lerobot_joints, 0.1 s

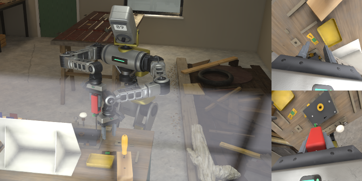R joints 93 1 -83 79 -89 97 75, 425 68 219, 0 0 -100, 6 -100 0, 42. L joints 88 40 -93 77 90 -85 -73, 532 239 130, 0 0 -100, 94 -34 0, 48. Torso joints 402. Base. Camera 1733 1149 1027, -78 -49 -39, -55 84 3
{"right_j1.pos": 92.6, "right_j2.pos": 1.0, "right_j3.pos": -83.2, "right_j4.pos": 79.1, "right_j5.pos": -88.7, "right_j6.pos": 97.2, "right_j7.pos": 74.8, "right_grip.pos": 38, "left_j1.pos": 87.6, "left_j2.pos": 39.6, "left_j3.pos": -93.4, "left_j4.pos": 76.6, "left_j5.pos": 89.5, "left_j6.pos": -84.8, "left_j7.pos": -72.7, "left_grip.pos": 43, "t1.pos": 402.4, "forward.pos": 0.0, "left.pos": 0.0, "turn_left.pos": 0.0}

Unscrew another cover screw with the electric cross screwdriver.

{"right_j1.pos": 91.6, "right_j2.pos": 1.1, "right_j3.pos": -84.0, "right_j4.pos": 79.2, "right_j5.pos": -89.5, "right_j6.pos": 96.3, "right_j7.pos": 74.7, "right_grip.pos": 29, "left_j1.pos": 87.5, "left_j2.pos": 39.6, "left_j3.pos": -93.4, "left_j4.pos": 76.4, "left_j5.pos": 89.5, "left_j6.pos": -84.8, "left_j7.pos": -72.9, "left_grip.pos": 43, "t1.pos": 402.5, "forward.pos": 0.0, "left.pos": 0.0, "turn_left.pos": 0.0}
